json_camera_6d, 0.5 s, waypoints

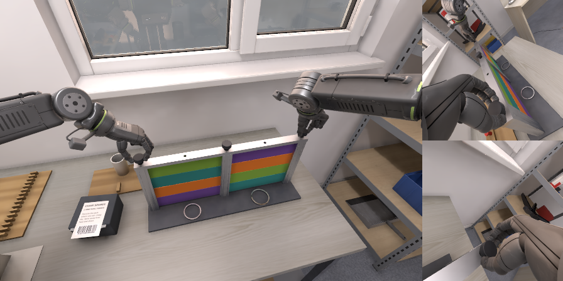R 290 -29 643, 0 75 66, 76 -43 48, 22, tips 12 22 104, 21 56 105, 5 56 105, -8 35 47, -18 35 43. L -198 46 556, 0 75 67, -96 20 -22, 22, tips 16 -22 105, 20 -56 105, 5 -57 105, -8 -35 48, -18 -35 43. Base. Head -1 41. Camera 665, 0 -75 -66
{"right": {"position": [0.290, -0.029, 0.643], "rotation": [-0.644, -0.506, 0.574, 0.765, -0.427, 0.482], "gripper": 0.022, "thumb": [0.012, 0.022, 0.104], "index": [0.021, 0.056, 0.105], "middle": [0.005, 0.056, 0.105], "ring": [-0.008, 0.035, 0.047], "little": [-0.018, 0.035, 0.043]}, "left": {"position": [-0.198, 0.046, 0.556], "rotation": [0.296, 0.635, -0.713, -0.955, 0.198, -0.221], "gripper": 0.022, "thumb": [0.016, -0.022, 0.105], "index": [0.020, -0.056, 0.105], "middle": [0.005, -0.057, 0.105], "ring": [-0.008, -0.035, 0.048], "little": [-0.018, -0.035, 0.043]}, "base": [0.000, 0.000, 0.000], "head": [-0.017, 0.722]}

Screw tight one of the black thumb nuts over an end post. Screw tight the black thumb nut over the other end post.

{"right": {"position": [0.289, -0.030, 0.643], "rotation": [-0.853, -0.344, 0.392, 0.521, -0.564, 0.640], "gripper": 0.024, "thumb": [0.012, 0.021, 0.104], "index": [0.020, 0.058, 0.105], "middle": [0.005, 0.058, 0.105], "ring": [-0.008, 0.034, 0.047], "little": [-0.018, 0.035, 0.043]}, "left": {"position": [-0.199, 0.044, 0.558], "rotation": [0.590, 0.539, -0.602, -0.808, 0.385, -0.447], "gripper": 0.024, "thumb": [0.015, -0.020, 0.105], "index": [0.020, -0.057, 0.105], "middle": [0.005, -0.058, 0.105], "ring": [-0.008, -0.034, 0.049], "little": [-0.018, -0.034, 0.043]}, "base": [0.000, 0.000, 0.000], "head": [-0.018, 0.722]}
